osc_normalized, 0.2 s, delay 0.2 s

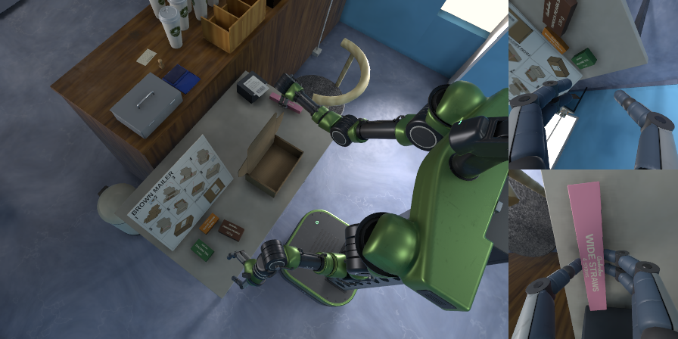R 634 -409 815, 0 0 -100, -5 100 0, 25, tips 0 -22 145, 12 21 147, -12 21 146. L 371 420 965, 63 18 -76, -62 70 -35, 61, tips 0 40 145, 12 -39 146, -12 -39 146. Base. Camera 284 496 2170, 19 -34 -92, -83 -56 4

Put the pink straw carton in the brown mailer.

[-0.095, 0.023, 0.192, -0.001, -0.005, 0.092, 0.83, 0.000, 0.000, 0.000, 0.000, 0.000, 0.000, 0.000, 0.000, 0.000, 0.000, 0.000, 0.000, 0.000, 0.000, 0.000, 0.02, 0.000, 0.000, 0.000, 0.000, 0.000, 0.000, 0.000, 0.000, 0.000, 0.000, 0.000, 0.000]
